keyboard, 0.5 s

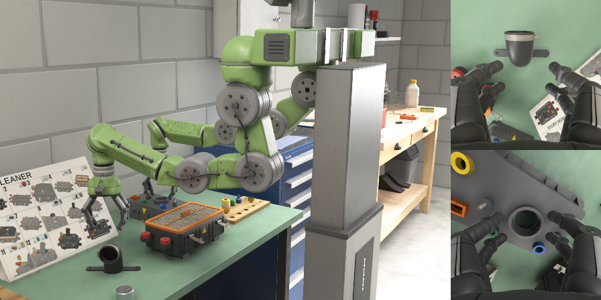R -242 609 1870, 0 100 0, 99 0 -12, 62, tips 18 -39 146, 18 39 147, -18 39 146, -18 -39 146. L -344 552 1419, 0 100 1, -100 0 -1, 65, tips 18 40 147, 18 -41 147, -18 -41 147, -18 40 147. Base. Camera 1480, 0 23 97, 100 -1 0

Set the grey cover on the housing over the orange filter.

R> f12 w1 L> x1
